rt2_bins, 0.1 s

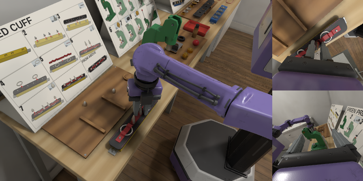R 563 -84 276, 2 100 -7, 98 -3 -22, 94. L 420 441 51, 0 0 -100, -83 -56 0, 22. Camera 303 857 574, 23 -67 -71, -91 -41 10

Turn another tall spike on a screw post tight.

0 128 128 128 128 128 128 0 128 128 128 128 128 170 196
